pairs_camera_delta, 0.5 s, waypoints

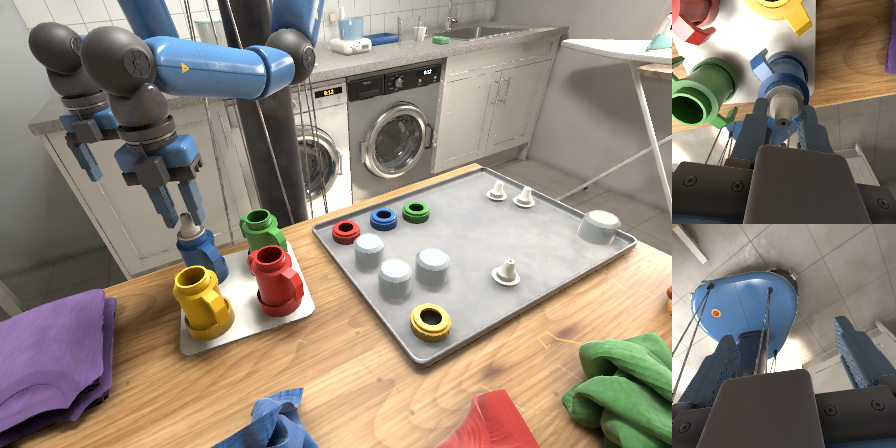R -438 -107 675, 7 81 59, -100 10 -1, 94. L -240 -12 526, 8 81 59, -99 10 -1, 32. Base. Camera 423, -7 -81 -58

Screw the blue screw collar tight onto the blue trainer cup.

R: position x=+0 y=+0 z=+0 | L: position x=+6 y=-30 z=-17 rotation rx=-0.4 ry=-1.6 rz=-0.6 grip=+34 | base forward=+0 left=+0 turn_left=+0.0
